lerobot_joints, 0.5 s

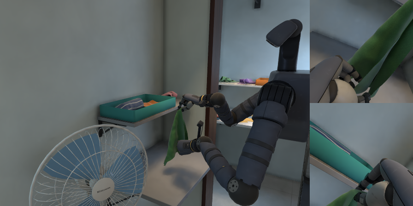R joints 47 5 -64 118 -31 -103 58, 535 17 1131, 66 -9 -74, 74 -10 67, 0, tips 14 39 125, 17 52 126, 6 45 63, -10 43 56, -22 42 51. L joints 8 34 -40 119 7 -40 101, 485 40 933, 24 -83 -50, -94 -32 7, 7, tips 15 -31 123, 15 -62 125, 6 -43 73, -10 -40 66, -21 -39 59. Torso joints 764. Base. Camera 19 1109 1419, 52 -83 -21, -85 -53 0
{"right_j1.pos": 47.0, "right_j2.pos": 5.1, "right_j3.pos": -64.0, "right_j4.pos": 117.7, "right_j5.pos": -30.7, "right_j6.pos": -103.5, "right_j7.pos": 58.1, "right_grip.pos": 0, "right_thumb_x.pos": 13.7, "right_thumb_y.pos": 38.6, "right_thumb_z.pos": 124.9, "right_index_x.pos": 16.5, "right_index_y.pos": 52.3, "right_index_z.pos": 125.9, "right_middle_x.pos": 6.2, "right_middle_y.pos": 44.9, "right_middle_z.pos": 62.6, "right_ring_x.pos": -10.0, "right_ring_y.pos": 42.8, "right_ring_z.pos": 55.9, "right_little_x.pos": -21.8, "right_little_y.pos": 42.0, "right_little_z.pos": 51.2, "left_j1.pos": 7.8, "left_j2.pos": 34.0, "left_j3.pos": -40.1, "left_j4.pos": 118.9, "left_j5.pos": 7.1, "left_j6.pos": -40.1, "left_j7.pos": 100.7, "left_grip.pos": 7, "left_thumb_x.pos": 15.4, "left_thumb_y.pos": -31.1, "left_thumb_z.pos": 123.5, "left_index_x.pos": 15.4, "left_index_y.pos": -62.4, "left_index_z.pos": 124.7, "left_middle_x.pos": 6.4, "left_middle_y.pos": -43.3, "left_middle_z.pos": 73.3, "left_ring_x.pos": -9.7, "left_ring_y.pos": -40.0, "left_ring_z.pos": 65.7, "left_little_x.pos": -21.2, "left_little_y.pos": -39.2, "left_little_z.pos": 59.2, "t1.pos": 763.7, "forward.pos": 0.0, "left.pos": 0.0, "turn_left.pos": 0.0}

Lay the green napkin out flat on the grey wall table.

{"right_j1.pos": 46.9, "right_j2.pos": 5.1, "right_j3.pos": -64.0, "right_j4.pos": 117.7, "right_j5.pos": -30.7, "right_j6.pos": -103.5, "right_j7.pos": 58.1, "right_grip.pos": 0, "right_thumb_x.pos": 16.6, "right_thumb_y.pos": 53.0, "right_thumb_z.pos": 120.4, "right_index_x.pos": 19.2, "right_index_y.pos": 38.2, "right_index_z.pos": 120.6, "right_middle_x.pos": 6.2, "right_middle_y.pos": 44.6, "right_middle_z.pos": 63.2, "right_ring_x.pos": -10.2, "right_ring_y.pos": 43.0, "right_ring_z.pos": 55.7, "right_little_x.pos": -21.2, "right_little_y.pos": 41.2, "right_little_z.pos": 51.4, "left_j1.pos": 7.8, "left_j2.pos": 34.0, "left_j3.pos": -40.1, "left_j4.pos": 118.9, "left_j5.pos": 7.1, "left_j6.pos": -40.1, "left_j7.pos": 100.7, "left_grip.pos": 0, "left_thumb_x.pos": 15.4, "left_thumb_y.pos": -37.1, "left_thumb_z.pos": 124.2, "left_index_x.pos": 16.6, "left_index_y.pos": -54.9, "left_index_z.pos": 125.6, "left_middle_x.pos": 6.4, "left_middle_y.pos": -43.3, "left_middle_z.pos": 74.1, "left_ring_x.pos": -9.7, "left_ring_y.pos": -40.0, "left_ring_z.pos": 66.4, "left_little_x.pos": -20.9, "left_little_y.pos": -39.3, "left_little_z.pos": 59.3, "t1.pos": 763.7, "forward.pos": -0.2, "left.pos": 0.0, "turn_left.pos": 0.0}
